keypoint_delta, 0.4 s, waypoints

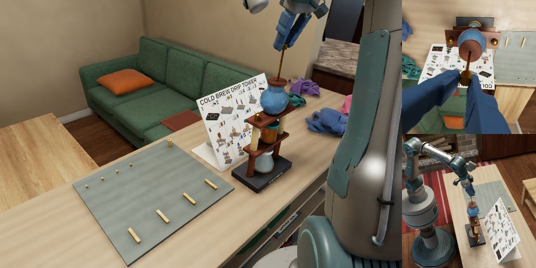R 232 215 784, -13 96 26, -90 0 -44, 16. Base. Camera 713, 0 56 83, 100 0 0

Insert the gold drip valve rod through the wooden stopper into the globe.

R500539499495500498505500503 B500500500
